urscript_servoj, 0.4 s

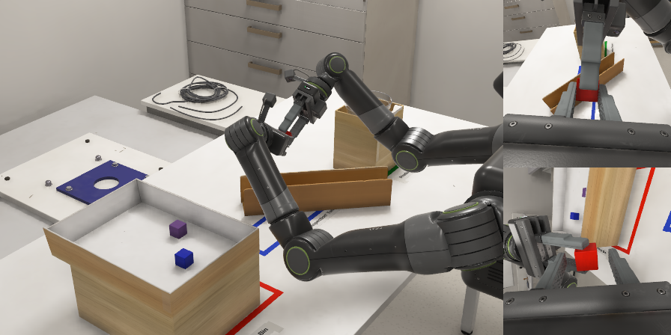R joints 66 10 71 68 -100 32, 659 -10 347, 9 82 -57, 23 -57 -79, 60. L joints 60 11 77 72 -91 -55, 659 10 346, 16 -89 -42, -97 -6 -24, 29. Torso joints 634. Camera -249 1275 1111, 55 -69 -48, -79 -61 -2
servoj([1.1524, 0.1754, 1.2434, 1.1882, -1.7432, 0.5522]) # right
rq_move(116) # right
servoj([1.0489, 0.1855, 1.3484, 1.2607, -1.5853, -0.9530]) # left
rq_move(188) # left
set_torso([0.634])

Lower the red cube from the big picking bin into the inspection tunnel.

servoj([1.1508, 0.1705, 1.2446, 1.1839, -1.7426, 0.5536]) # right
rq_move(204) # right
rq_move(211) # left
